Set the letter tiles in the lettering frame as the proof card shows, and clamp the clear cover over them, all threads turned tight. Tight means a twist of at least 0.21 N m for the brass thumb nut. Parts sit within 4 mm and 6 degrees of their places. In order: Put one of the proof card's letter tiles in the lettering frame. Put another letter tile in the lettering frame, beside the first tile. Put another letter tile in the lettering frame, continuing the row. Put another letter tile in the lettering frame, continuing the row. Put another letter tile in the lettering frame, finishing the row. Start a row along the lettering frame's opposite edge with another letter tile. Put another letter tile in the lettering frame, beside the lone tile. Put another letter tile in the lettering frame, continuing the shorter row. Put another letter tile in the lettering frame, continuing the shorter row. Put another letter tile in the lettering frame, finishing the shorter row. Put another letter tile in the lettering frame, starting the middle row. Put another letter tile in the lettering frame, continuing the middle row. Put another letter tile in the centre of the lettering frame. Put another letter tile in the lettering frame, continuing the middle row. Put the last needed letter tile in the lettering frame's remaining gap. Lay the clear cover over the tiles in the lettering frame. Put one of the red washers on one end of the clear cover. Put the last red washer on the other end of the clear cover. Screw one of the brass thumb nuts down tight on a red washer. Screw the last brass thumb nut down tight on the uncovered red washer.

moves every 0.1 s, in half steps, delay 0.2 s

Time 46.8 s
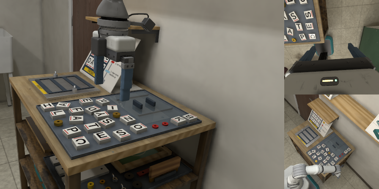C520 R488549386500600500559500419110e411437379

hold
B497500500
B488500500
B476500500
B465500500
B456500500
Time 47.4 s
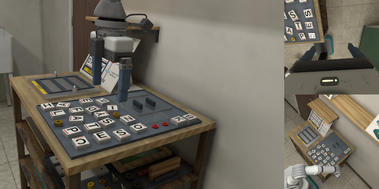C520 R485549385500600500559500419110e409437377

B451500501
B449500501
B451500501
B456500501
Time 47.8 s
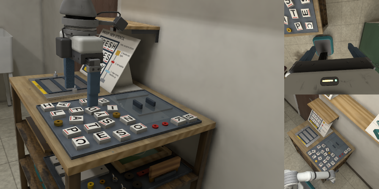C520 R470549374500600500559500419110e396437367

B464500501
B475500501
B488500502
B501500509
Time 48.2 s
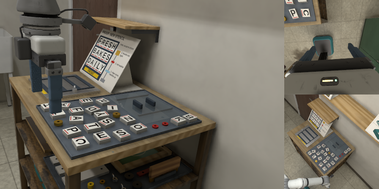C520 R457549364500600500559500419110e381437357

B513500525
B524501545
R502500504 B533501564
R501500506 B539502580
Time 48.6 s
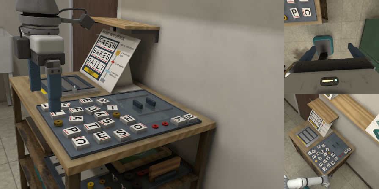C520 R457549368500600500561500421110e381437357

B540503590
B539504592
B534505583
B526507565
